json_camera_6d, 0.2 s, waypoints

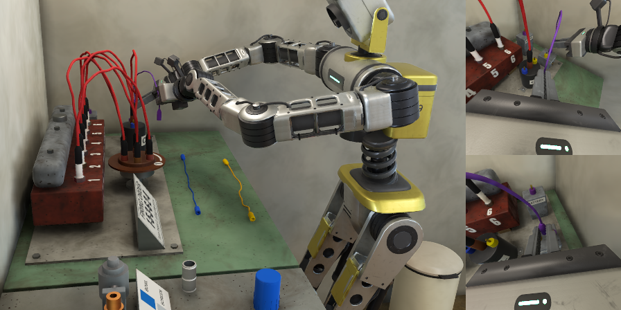R -312 -169 1747, -87 48 13, -9 -40 91, 12. L -209 -158 1549, -59 15 79, 78 -12 61, 2. Base. Camera 608, 4 -93 -35
{"right": {"position": [-0.312, -0.169, 1.747], "rotation": [-0.491, -0.779, -0.389, -0.088, -0.400, 0.912], "gripper": 0.012}, "left": {"position": [-0.209, -0.158, 1.549], "rotation": [-0.188, -0.981, 0.046, 0.784, -0.122, 0.608], "gripper": 0.002}, "base": [0.000, 0.000, 0.000]}

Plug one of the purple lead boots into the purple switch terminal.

{"right": {"position": [-0.326, -0.169, 1.763], "rotation": [-0.437, -0.831, -0.345, -0.046, -0.363, 0.931], "gripper": 0.000}, "left": {"position": [-0.217, -0.167, 1.566], "rotation": [-0.229, -0.973, -0.027, 0.746, -0.193, 0.637], "gripper": 0.000}, "base": [0.000, 0.000, 0.000]}
